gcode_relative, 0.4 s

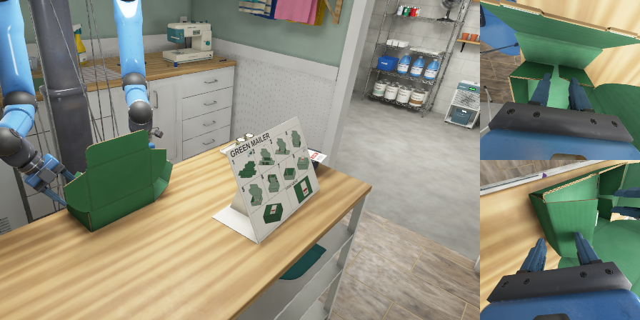R 465 -256 109, 24 52 -82, -2 85 53, 56. L 471 -19 80, 7 -11 -99, 100 3 7, 37. Base. Camera 1361 -560 711, -56 67 -48, 74 67 8

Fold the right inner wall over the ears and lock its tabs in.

T1 G91 G1 X-0.7 Y20.9 Z-23.5 A-0.9 B-0.3 C-0.1 S56.4
T2 G91 G1 X-0.2 Y-0.1 Z-1.2 A0.0 B0.3 C0.0 S39.8
